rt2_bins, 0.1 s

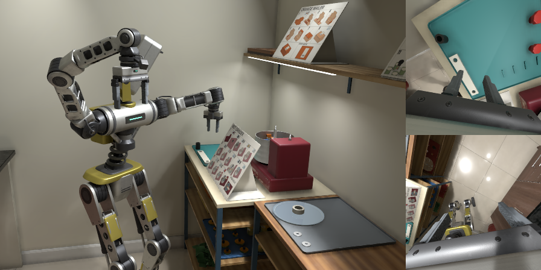R 401 -279 517, 0 0 -100, 0 -100 0, 110. L 50 688 165, 0 0 -100, 98 21 0, 46. Base. Camera 1308 -1088 749, -58 77 -27, 80 60 2

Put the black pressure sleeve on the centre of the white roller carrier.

0 128 128 128 128 128 128 0 110 132 121 127 127 139 149 128 128 128
